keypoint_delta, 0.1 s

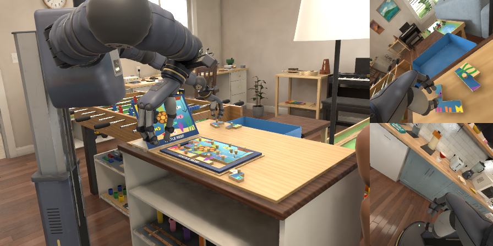R -69 219 709, 0 100 0, -80 0 -60, 19, tips 15 30 124, 24 64 125, 6 64 126, -10 41 66, -22 39 59. L 150 416 1678, 1 100 0, -75 0 -66, 18, tips 15 -30 124, 24 -63 125, 6 -63 126, -10 -40 66, -22 -39 59. Base. Camera 473, -1 25 97, 100 5 0

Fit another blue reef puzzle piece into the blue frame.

R500500500504500502497500497t499500500m500500500r500500500l500500500 L500506500497500497504500503t500500500m500500500r500500500l500500500 B500500500
